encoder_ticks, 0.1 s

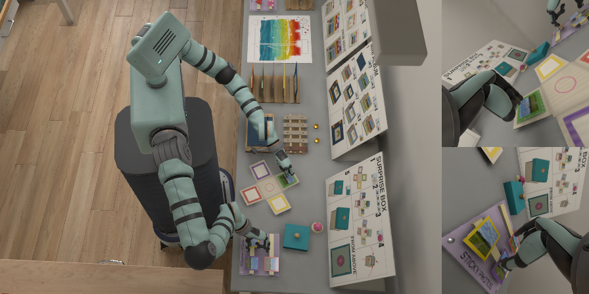R joints 20 84 -77 126 21 -89 113, 271 -452 41, -8 -51 -86, 99 -16 0, 39, tips 12 4 105, 13 74 105, 5 37 62. L joints 44 7 -67 70 32 -22 22, 432 -173 36, 19 -36 -91, -44 80 -41, 0, tips 18 -37 68, 14 -40 104, 5 -37 62. Torso joints 333. Base. Camera 182 -855 1603, 0 48 -88, 99 -11 -6
2280,3006,1172,3480,2289,1037,3337,39,12,4,105,13,74,105,5,37,62,2547,2130,1285,2841,2414,1797,2298,0,18,-37,68,14,-40,104,5,-37,62,333,0,0,2048

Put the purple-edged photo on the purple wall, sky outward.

2276,3000,1171,3473,2291,1020,3340,39,12,4,105,13,74,105,5,37,62,2541,2127,1291,2842,2407,1790,2301,0,18,-37,68,14,-40,105,5,-37,62,333,0,0,2048
